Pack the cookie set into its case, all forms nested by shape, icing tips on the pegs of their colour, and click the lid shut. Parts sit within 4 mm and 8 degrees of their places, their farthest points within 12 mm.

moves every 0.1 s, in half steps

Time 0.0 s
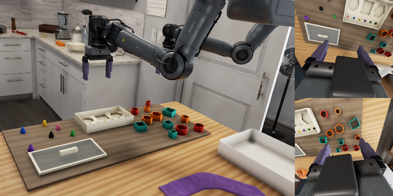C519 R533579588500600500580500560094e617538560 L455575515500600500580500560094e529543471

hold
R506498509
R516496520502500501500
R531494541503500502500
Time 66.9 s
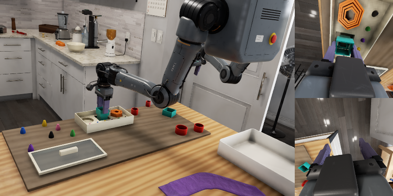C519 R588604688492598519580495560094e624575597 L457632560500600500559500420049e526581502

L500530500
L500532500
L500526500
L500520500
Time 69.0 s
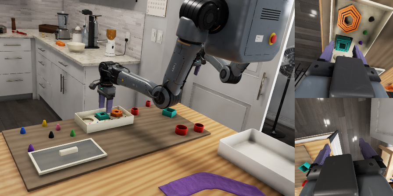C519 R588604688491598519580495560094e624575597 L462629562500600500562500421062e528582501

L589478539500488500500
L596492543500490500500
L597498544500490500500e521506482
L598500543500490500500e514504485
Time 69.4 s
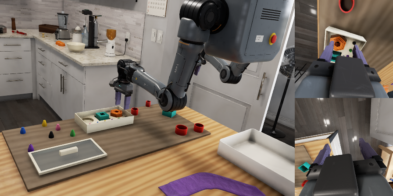C519 R588604688492598519580495560094e624575597 L483627571499600500568500427062e534583498

L597500542501488498500e513502491
L597502544501488498500e511500497
L597500544500490500500e510500504
L597500544500490500500e508500510
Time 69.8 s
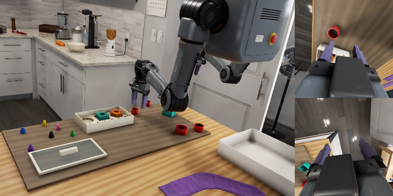C519 R588604688492598519580495560094e624575597 L505627581499600500574501433062e536583496

L597500544501490498500e507500516
L597500544501490498500
L597500544500490500500
L597500544500490500500
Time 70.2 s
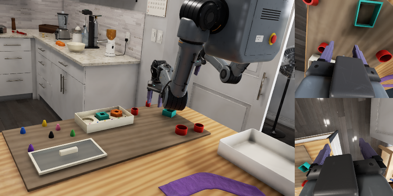C519 R588604688492598519580495560094e624575597 L527627590499600500579501439062e536583501

L597502544501490498500
L593506540501490498500
L576514533501490498500
L555522525500492500500
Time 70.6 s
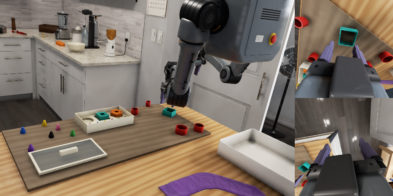C519 R588604688492598519580495560094e624575597 L545629599499600500584501445062e540582508

L529524514500494500500
L510520504
L499512497
hold
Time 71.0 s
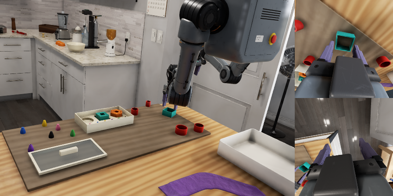C519 R588604688492598519580495560094e624575597 L548633599499600500585500447062e542581510

hold
hold
L500500500500500500511
hold
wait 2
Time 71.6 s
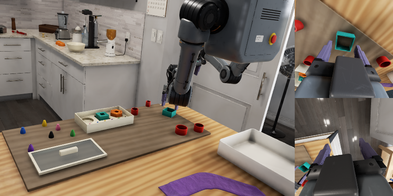C519 R588604688492598519580495560094e624575597 L548633599499600500585500447073e542581510

hold
hold
L500510500
L501528498501502498500
L503536499
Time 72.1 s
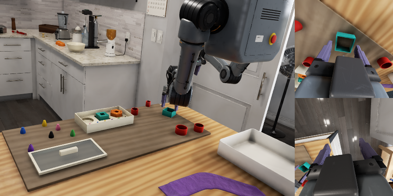C519 R588604688492598519580495560094e624575597 L548636599500600500584500446073e543581510

L503528499
L500516500
hold
L500502500
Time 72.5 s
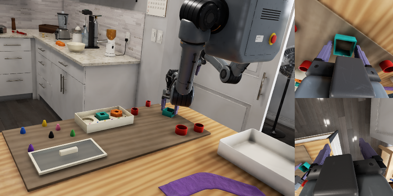C519 R588604688492598519580495560094e624575597 L548640599500600500584500446073e545581509

hold
hold
L500500500500500500482
hold
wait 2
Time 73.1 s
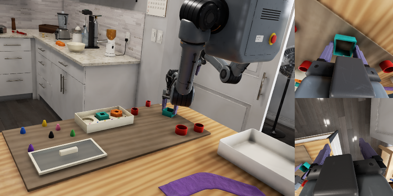C519 R588604688492598519580495560094e624575597 L548640599500600500584500446059e545581509

hold
hold
L500498500500500500495
L500494500
L498478499500496500500
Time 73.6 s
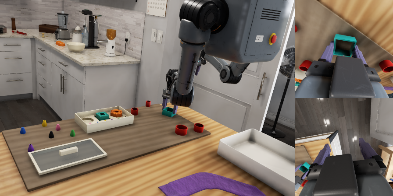C519 R588604688492598519580495560094e624575597 L548639599500600500585500447059e545581509

L495456497500488500500
L484438492498478499500
L468430487498470499500
L446440478499466502500
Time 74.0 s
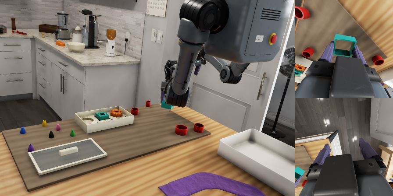C519 R588604688492598519580495560094e624575597 L543625597500600501593500463059e540582509

L426464468499466502500
L414484460498468499500
L408494459500468500500e470502469
L405500459499470502500e469500471
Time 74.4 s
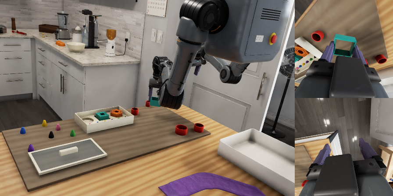C519 R588604688492598519580495560094e624575597 L523622589501600500599499487059e533582503

L405500459499470502500e475500472
L408500459499470502500e479500473
L406500458501470503500e480500476
L406498458501470503500e479500480
